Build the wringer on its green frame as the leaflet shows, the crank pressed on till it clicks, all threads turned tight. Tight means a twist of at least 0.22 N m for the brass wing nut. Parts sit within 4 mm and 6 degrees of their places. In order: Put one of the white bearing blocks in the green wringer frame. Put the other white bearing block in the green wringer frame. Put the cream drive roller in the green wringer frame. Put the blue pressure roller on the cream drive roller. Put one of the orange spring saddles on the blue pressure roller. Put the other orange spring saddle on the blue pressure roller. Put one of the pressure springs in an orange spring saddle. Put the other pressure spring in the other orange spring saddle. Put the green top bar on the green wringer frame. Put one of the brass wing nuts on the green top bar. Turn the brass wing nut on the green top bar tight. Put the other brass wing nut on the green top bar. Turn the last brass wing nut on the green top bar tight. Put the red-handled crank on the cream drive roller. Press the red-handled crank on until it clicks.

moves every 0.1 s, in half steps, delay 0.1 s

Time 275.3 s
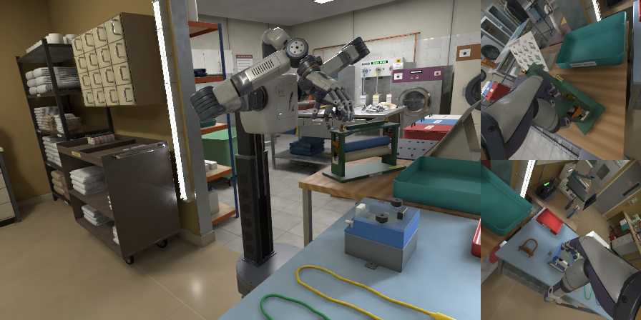C516 R566536470500600500574500432096t515488623i521606624m504606625r487607622l472604602e471521487 L597558552500600500400500505023t515482624i515430624m507457574r490460566l478461559e634482598

L495502451i499494501
L469500462
L454500479e473514463
L453500506i501501500e485524471
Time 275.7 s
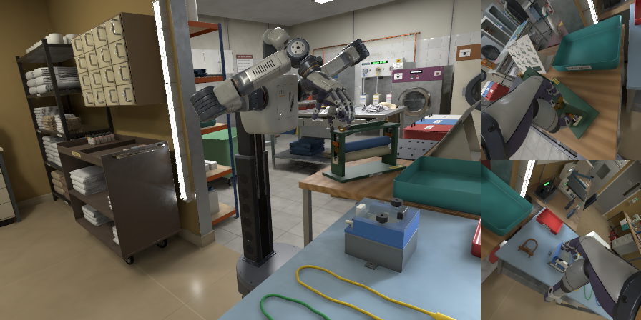C516 R566537469500600500574500432096t515488623i521606624m504606625r487607622l472604602e471521487 L596559544500600500400500505028t515482624i514421626m507457574r490460566l478461559e632484595

L460500526e496518484
L480500544i501506499e505502504
L501500550i501507499e509480521
L525500544i500507499e515468537
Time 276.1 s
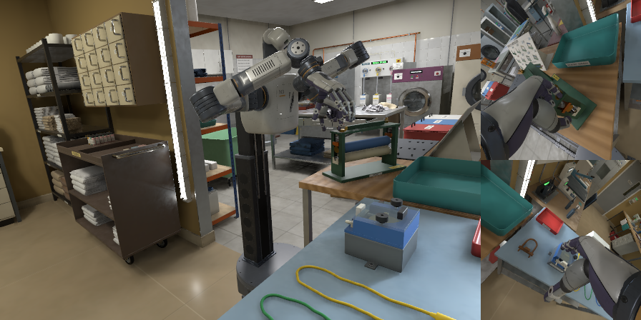C516 R566537469500600500574500432096t515488623i521606624m504606625r487607622l472604602e471521487 L589559549500600500400500505027t515482624i516422626m507457574r490460566l478461559e630487591

L544500529e522474539
L551502502e525492530
L548502476i498496501
L528504458i498494501
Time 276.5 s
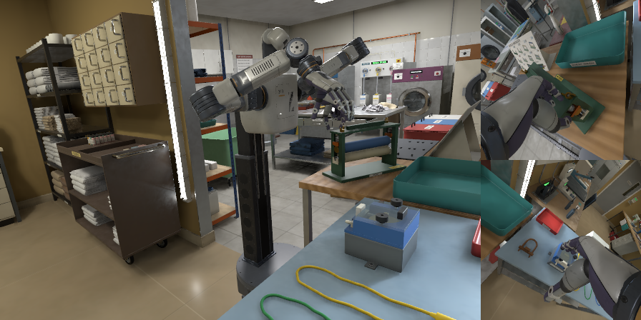C516 R566536470500600500574500432096t515488623i521606624m504606625r487607622l472604602e471521487 L597559552500600500400500505023t515482624i516431624m507457574r490460566l478461559e634482598

L504502449i499493501
L474500458
L456500473i501497500e473518463
L451500499e484526469
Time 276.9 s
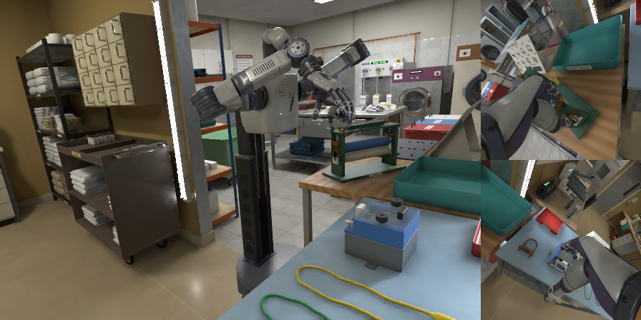C516 R566537470500600500574500432096t515488623i521606624m504606625r487607622l472604602e471521487 L596559544500600500400500505028t515482624i514422626m507457574r490460566l478461559e632484595

L457500521i501503500e491520481
L477500539i501506500e500502500
L496502551i500508500e505480518
L520500547i500508499e515466535
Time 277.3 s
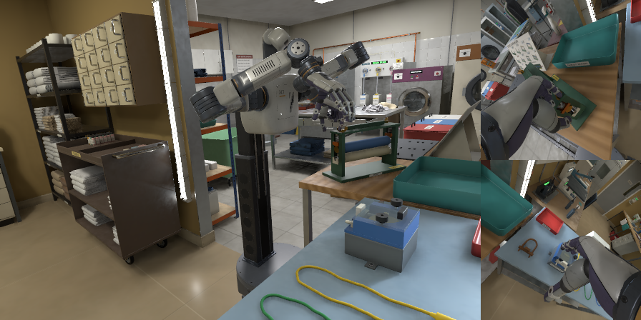C516 R566537469500600500574500432096t515488623i521606624m504606625r487607622l472604602e471521487 L589559548500600500400500505028t515482624i516421626m507457574r490460566l478461559e630487591

L538500535e522474539
L550500507i499500500e526492532
L550502483
L533504461i498495501
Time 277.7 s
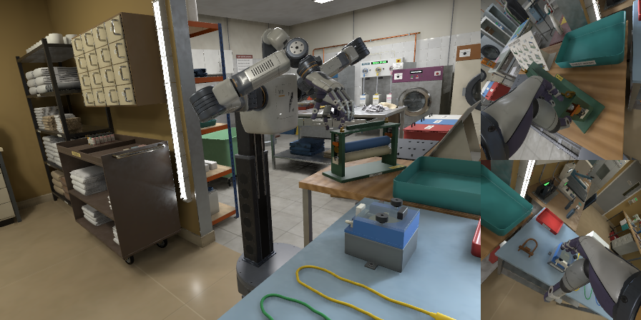C516 R566536470500600500574500432096t515488623i521606624m504606625r487607622l472604602e471521487 L596559553500600500400500505023t515482624i516431625m507457574r490460566l478461559e634483597

L513500454i499494501
L501488467i499494500
L499478487i500496500
L503476505500494500500i501499500
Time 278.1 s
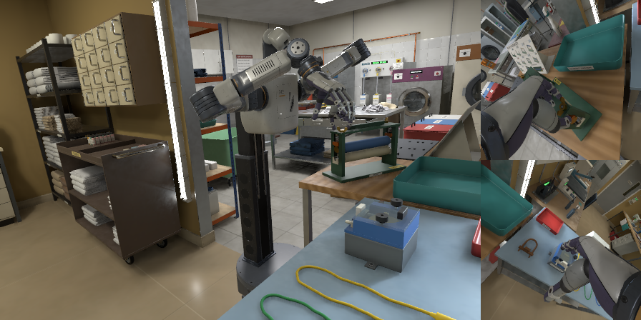C516 R566537469500600500574500432096t515488623i521606624m504606625r487607622l472604602e471521487 L599558546500600500400500505027t515482624i514423625m507457574r490460566l478461559e634484597

L508482510500488500500
L509492511500480500500i501502500e488476507
L510498509500476500500e480470505
L505500505500482500500e483478502
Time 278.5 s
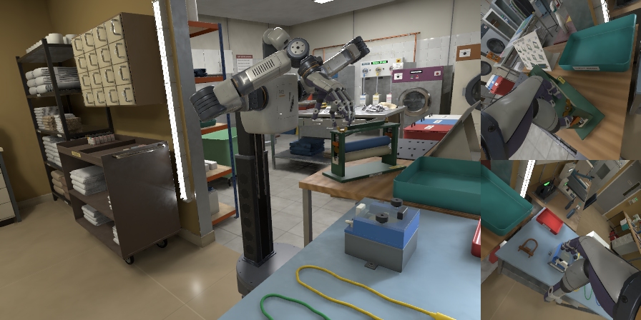C516 R566537470500600500574500432096t515488623i521606624m504606625r487607622l472604602e471521487 L601555548500600500400500495027t515482624i515424625m507457574r490460566l478461559e633481598

L501500502
hold
hold
hold
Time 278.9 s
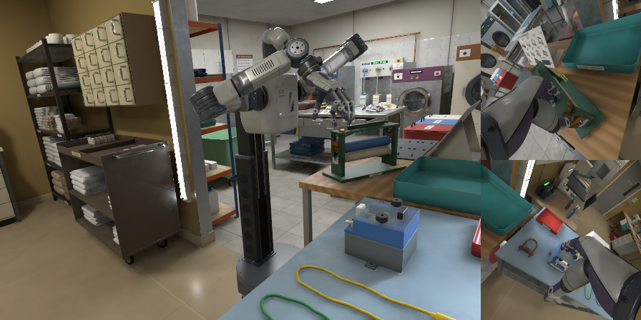C516 R566537469500600500574500432096t515488623i521606624m504606625r487607622l472604602e471521487 L601555548499600500401499489026t515482624i515424625m507457574r490460566l478461559e631478599

L500504500501494498500t500495500i500506500
L498510499499488498500t500499500i500502500
L498512499t501492499i501509499m500500499r500500499l500500499
L501512498500494500500t500496500i500505500m500500501r500500501l501500500
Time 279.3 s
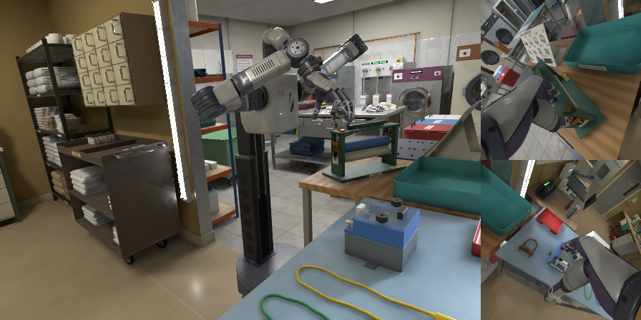C516 R566537469500600500574500432096t515488623i521606624m504606625r487607622l472604602e471521487 L601556548500600500401500484022t515479624i515428625m507457574r490460566l478461559e630479598

L502510501
L502510501t499498501i499503501
L500510500t500497500i500503500
L498510499500506500500t500496500
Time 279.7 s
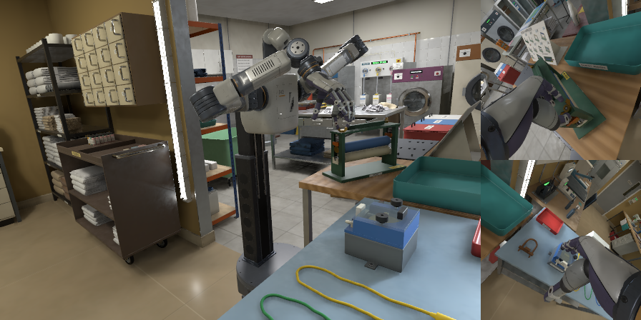C516 R566537470500600500574500432096t515488623i521606624m504606625r487607622l472604602e471521487 L601558548500600500402500482015t515475624i515433626m507457575r490460566l479461559e630480596

L500508500500538500500t501493499i501508498m500499499r500500499
L500504500500574500500t500498500i499500500m500499500r499500500
L501500502500592500500e543492553
L501498502500596500500
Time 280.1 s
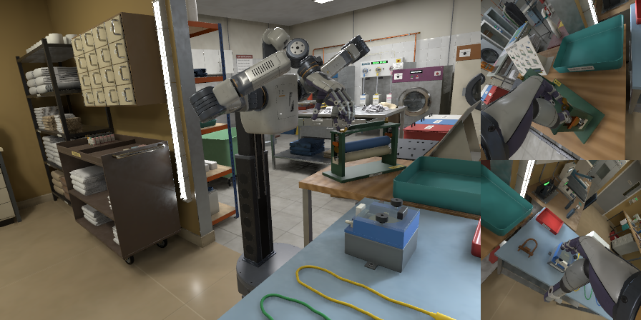C516 R566537469500600500574500432096t515488623i521606624m504606625r487607622l472604602e471521487 L601560548500600500401500516008t516470624i515437625m507456574r490460566l479461559e633480599

L500500500500598500500t499501500i500499500
L500500500500596500500t497501500e561516579
L500500500499596502500
L500500500499598502500t495501501e559530589
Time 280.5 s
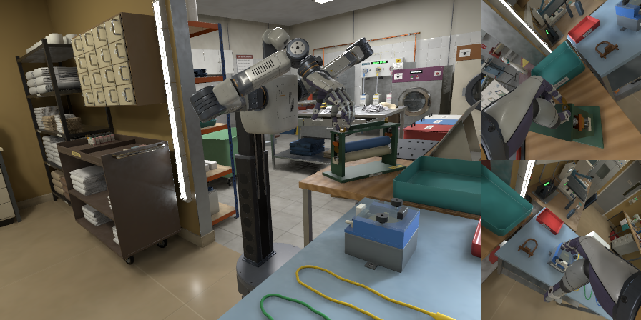C516 R566537469500600500574500432096t515488623i521606624m504606625r487607622l472604602e471521487 L601559548500600500432500574011t518471624i515434626m507456575r490460566l479461559e644481613

L500500500500598500500
L500500500500598500500t493501500
L498502499500594500500t491502499
L498502499500588500500t489502499i501503499
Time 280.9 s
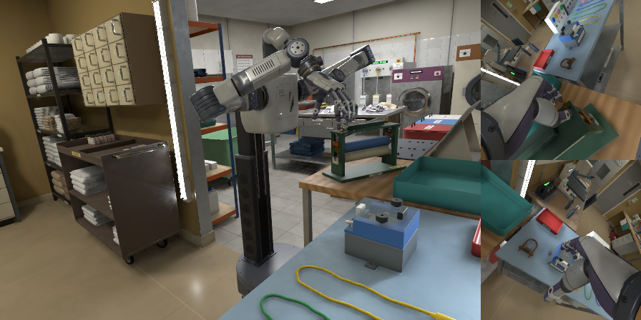C516 R566537470500600500574500432096t515488623i521606624m504606625r487607622l472604602e471521487 L601559548500600500492500600011t521470625i515433626m507456575r490460566l479461559e654488629

L496500499498564501500t487503499i501504499e512518526
L496500499498534501500
Lt484503500i501504499
Lt489496499i501508498m500501499r500500499
